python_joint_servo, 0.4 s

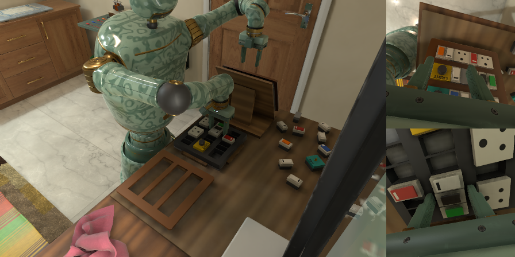R joints 110 5 -109 105 -112 83 -14, 404 37 56, 0 1 -100, -100 1 0, 57. L joints 148 74 -114 130 -110 121 -77, 380 319 242, 0 0 -100, 100 0 0, 57. Torso joints 215. Base. Camera 814 -682 740, -46 62 -64, 80 60 -1
right.servo_j([1.928, 0.079, -1.897, 1.833, -1.958, 1.450, -0.247])
right.gripper.move(0.057)
left.servo_j([2.591, 1.291, -1.984, 2.265, -1.921, 2.108, -1.341])
left.gripper.move(0.057)
torso.move(0.215)
base.move(0.000, 0.000, 0.000)

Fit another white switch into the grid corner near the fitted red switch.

right.servo_j([2.006, 0.171, -1.863, 1.934, -1.911, 1.495, -0.275])
left.servo_j([2.590, 1.288, -1.983, 2.266, -1.920, 2.107, -1.337])
